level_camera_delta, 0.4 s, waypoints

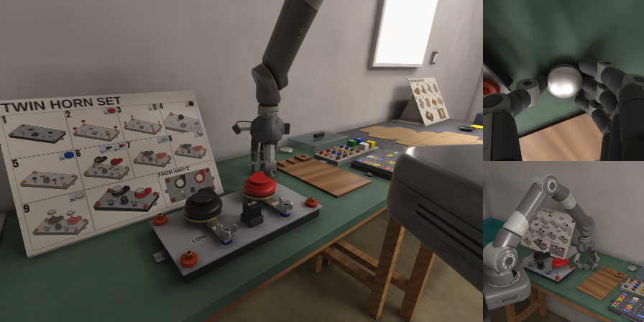R 76 303 709, 0 100 1, -5 -1 100, 49, tips 0 -35 175, 30 29 177, 0 37 178, -30 30 177. Camera 327, 0 36 93, 100 0 0

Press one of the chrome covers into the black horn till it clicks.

R494429490500497500485t500511498i500497500m500486498r500496500
